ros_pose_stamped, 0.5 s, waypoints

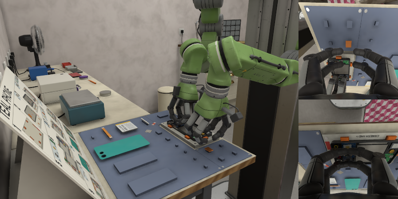R 348 -31 17, 21 0 -98, -1 100 0, 0, tips 19 -6 129, 18 5 129, -18 6 130, -18 -6 131. L 375 125 35, 1 -21 -98, 100 1 0, 20, tips 18 18 130, 18 -18 130, -18 -18 130, -18 19 130. Base. Camera 788 562 359, -45 -84 -32, -88 48 -4
right_pose: {position: {x: 0.3481, y: -0.0307, z: 0.0169}, orientation: {x: -0.007, y: 0.995, z: 0.000, w: 0.104}}
right_gripper: {position: 0.0000}
right_thumb: {thumb_x: 0.0185, thumb_y: -0.0064, thumb_z: 0.1289}
right_index: {index_x: 0.0184, index_y: 0.0053, index_z: 0.1289}
right_middle: {middle_x: -0.0184, middle_y: 0.0060, middle_z: 0.1304}
right_ring: {ring_x: -0.0184, ring_y: -0.0057, ring_z: 0.1307}
left_pose: {position: {x: 0.3746, y: 0.1253, z: 0.0350}, orientation: {x: 0.700, y: 0.706, z: -0.073, w: 0.076}}
left_gripper: {position: 0.0204}
left_thumb: {thumb_x: 0.0184, thumb_y: 0.0179, thumb_z: 0.1301}
left_index: {index_x: 0.0184, index_y: -0.0185, index_z: 0.1305}
left_middle: {middle_x: -0.0184, middle_y: -0.0184, middle_z: 0.1302}
left_ring: {ring_x: -0.0184, ring_y: 0.0186, ring_z: 0.1302}
base: {forward: 0.0000, left: 0.0000, turn_left: 0.000}

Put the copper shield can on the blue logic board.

right_pose: {position: {x: 0.3471, y: -0.0321, z: 0.0181}, orientation: {x: -0.008, y: 0.995, z: -0.002, w: 0.104}}
right_gripper: {position: 0.0002}
right_thumb: {thumb_x: 0.0185, thumb_y: -0.0026, thumb_z: 0.1278}
right_index: {index_x: 0.0184, index_y: -0.0014, index_z: 0.1270}
right_middle: {middle_x: -0.0184, middle_y: -0.0007, middle_z: 0.1265}
right_ring: {ring_x: -0.0184, ring_y: 0.0011, ring_z: 0.1268}
left_pose: {position: {x: 0.3755, y: 0.1254, z: 0.0316}, orientation: {x: 0.700, y: 0.706, z: -0.073, w: 0.076}}
left_gripper: {position: 0.0206}
left_thumb: {thumb_x: 0.0184, thumb_y: 0.0181, thumb_z: 0.1301}
left_index: {index_x: 0.0184, index_y: -0.0186, index_z: 0.1304}
left_middle: {middle_x: -0.0184, middle_y: -0.0185, middle_z: 0.1301}
left_ring: {ring_x: -0.0184, ring_y: 0.0187, ring_z: 0.1302}
base: {forward: -0.0001, left: 0.0000, turn_left: 0.000}
